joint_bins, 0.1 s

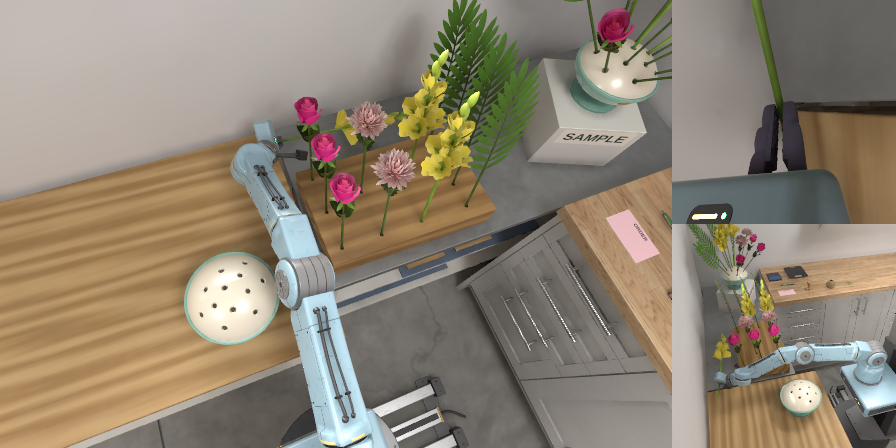R joints 8 76 24 35 -92 53 -54, 895 -120 847, 60 -51 -62, -71 2 -71, 6. Torso joints 451. Base. Camera 268 27 1793, 34 -20 -92, -36 -93 7

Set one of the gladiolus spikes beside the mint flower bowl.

131 123 137 142 115 128 133 0 128 128 128 128
